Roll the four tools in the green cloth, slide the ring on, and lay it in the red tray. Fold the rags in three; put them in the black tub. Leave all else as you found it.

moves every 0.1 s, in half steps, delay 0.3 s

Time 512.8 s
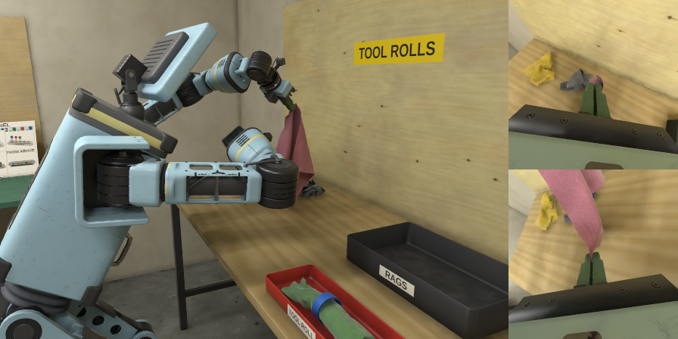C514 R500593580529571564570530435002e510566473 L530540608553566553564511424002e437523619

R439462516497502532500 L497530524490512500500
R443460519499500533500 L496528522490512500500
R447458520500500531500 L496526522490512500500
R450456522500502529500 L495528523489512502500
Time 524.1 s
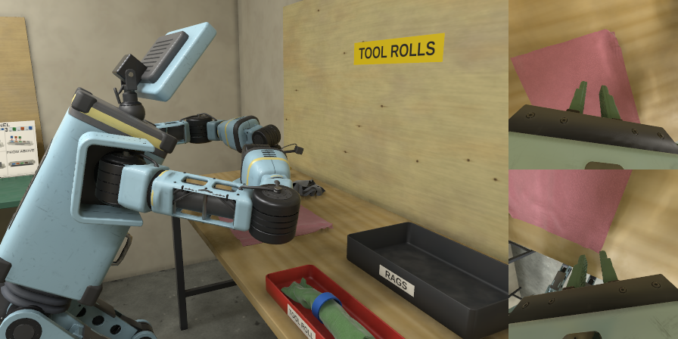C514 R491616529486597519582522447024e508575443 L522610572531595494481500402024e445558624

R498504508493468492500e506488528 L432504523504538509500
R498504510495468493500 L430504522506536509500
R498504510495466493500 L430504522506536509500
R498504510495466493500 L432504523506538509500
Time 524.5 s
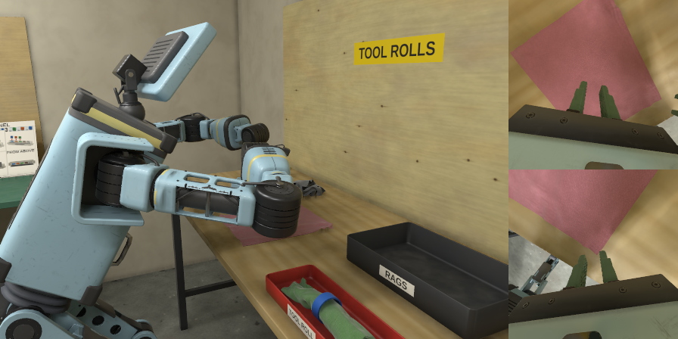C514 R491617530487598512593516467024e509574448 L508610577522597490456501410024e438558633

R498504510495468493500 L434506521504536509500e463494531
R498504510495468493500 L439506520504534509500
R496504509497470493500 L443506517507530508500
R496504507497472495500 L446508513507528508500
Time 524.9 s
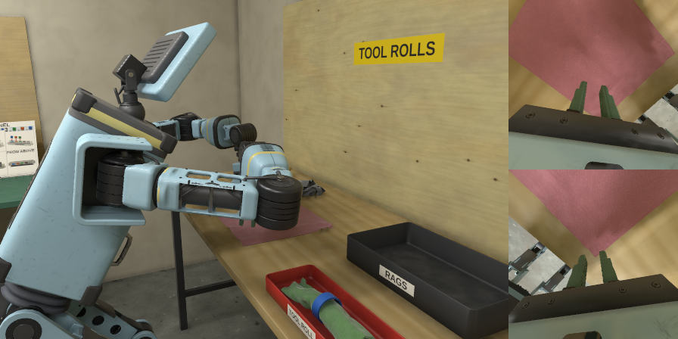C514 R491618533490599505599510494024e510573454 L491611583512599490430501428024e430558641

R499504506497474495500 L450508512505526507500
R499504504499476496500 L457510509505522507500
R499506504499480494500 L464512507505518505500
R497508504499480494500 L466516505505516505500
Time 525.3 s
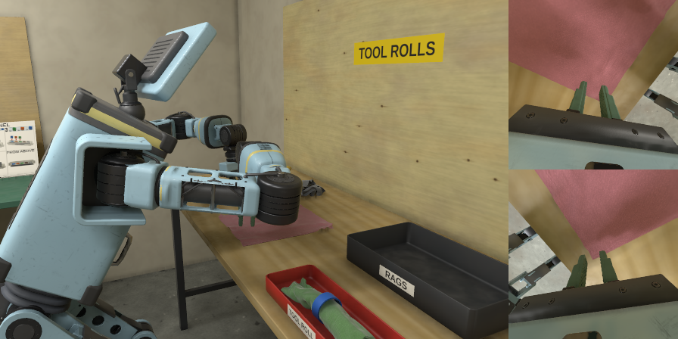C514 R490618534493600501599507512024e510572459 L481613585506599492418500443024e424558645

R497508504499480496500 L468520506505514503500
R498508502499480496500 L471524504505514503500
R500506502501482496500 L473524503505512503500
R500506502501484496500 L481518502505510503500
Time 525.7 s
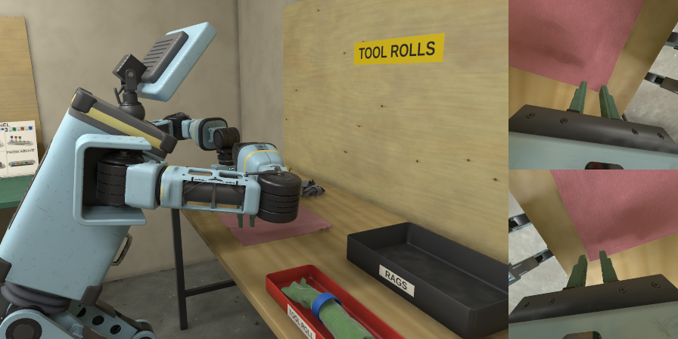C514 R490620535497600500596503527024e510572460 L473616587502600495412500453024e421559647

R500504500500488498500 L487512501506508501500
R500502500500494498500 L494506501
hold
hold
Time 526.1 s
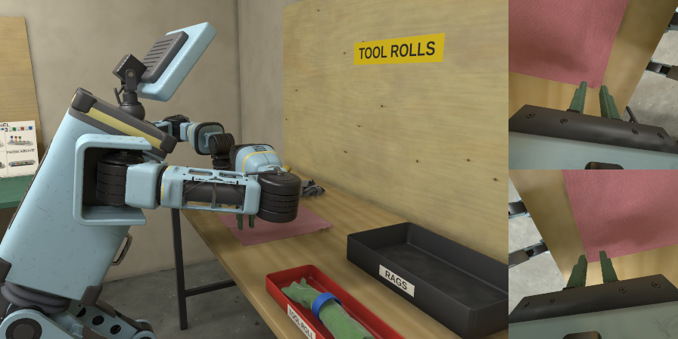C514 R490621535499600500592501539024e510573461 L469620587500600499408500460024e421560647

hold
R502512492 L500512502
R503524486 L498524502e498506502
R502532482 L496532501e498508502
R501532486 L498532500
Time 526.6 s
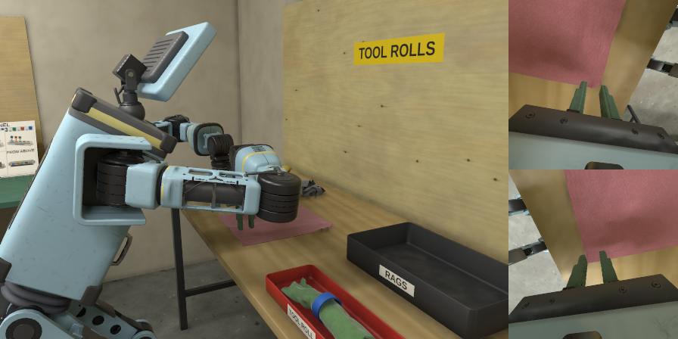C514 R490621535500600500592500539024e510573461 L469621587500600500408500461024e421561647

R500528490 L498528500
R501518496 L500518500
R500510500 L500510500
R500508502 L500506500
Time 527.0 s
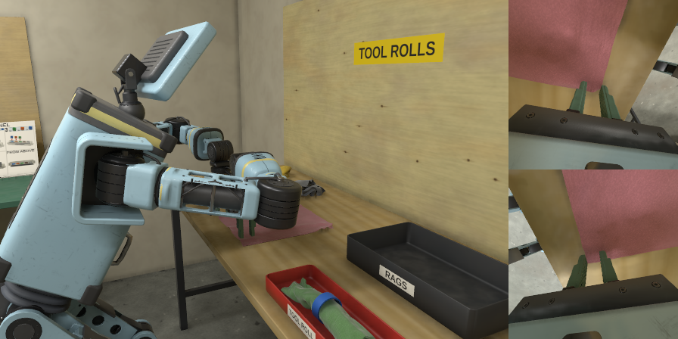C514 R490628532500600500592500539024e509576457 L468628588500600500408500461024e421564647

hold
hold
hold
R500500500 L500502500
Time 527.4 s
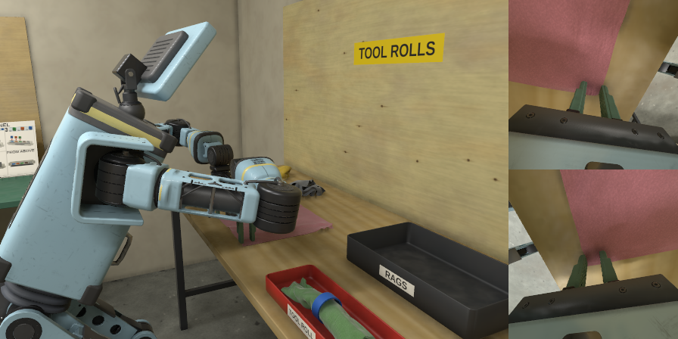C514 R490630532500600500592500539024e509577457 L468630588500600500408500461024e421564647

R500502500 L500504500
R500506500 L500504500
R500506500 L500504500
R500506500 L500506500
R500508500
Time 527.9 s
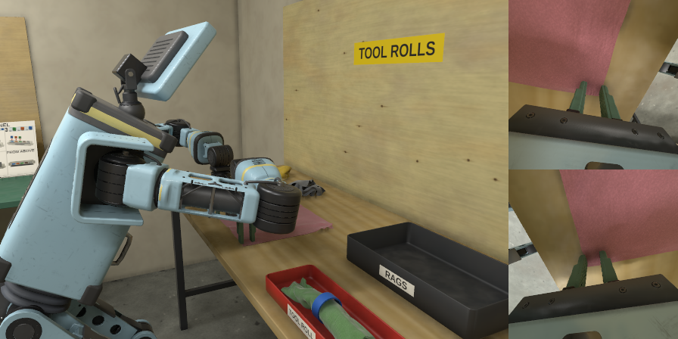C514 R490631532500600500592500539024e509578457 L468630588500600500408500461024e421565647

R500506498500500500493 L500506500500500502493
hold
hold
hold
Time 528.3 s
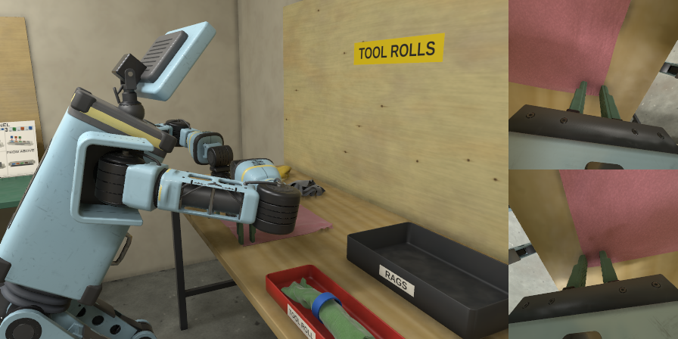C514 R490631532500600500592500539024e509578457 L468630588500600500408500461021e421565647

R502506500500500500496 L500504500498500500496
hold
R502506500500500502495 L502506500500500502495
R504504501
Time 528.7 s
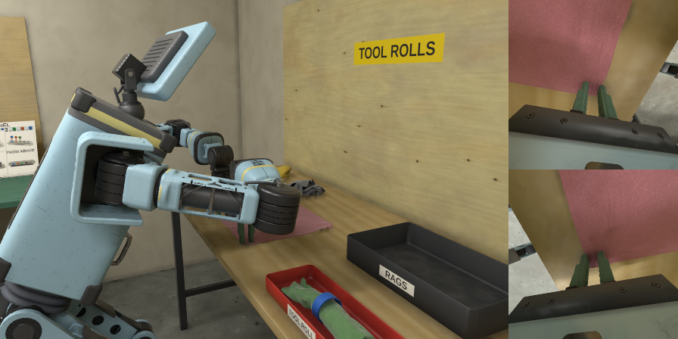C514 R490631532500600500592500539015e509578457 L468630588500600500408500461014e421565647

R504506501500500500496 L502506502500500500497
R504506501 L504504503
R504506501 L504504503500500500495
L504506503
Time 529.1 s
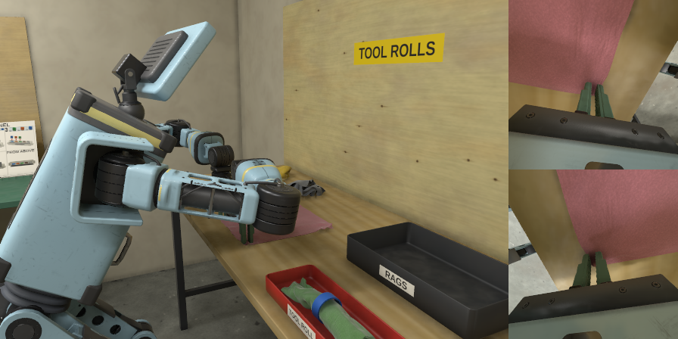C514 R491631532500600500592500540009e509578457 L469630588500600500408500461003e421565647

R506504501
L504506503
R506506501
hold
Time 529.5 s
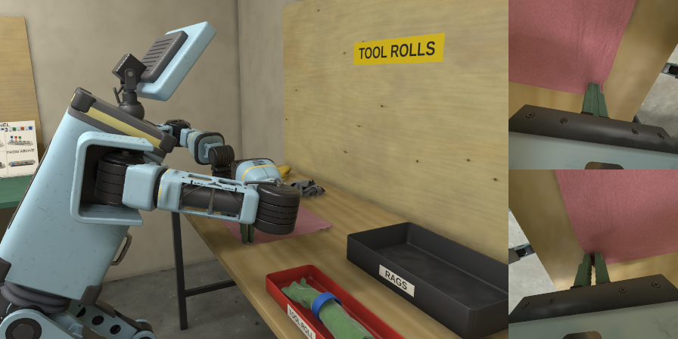C514 R491631532500600500592500540009e509578457 L469630588500600500408500461000e421565647

R502506500 L502504500
hold
hold
hold
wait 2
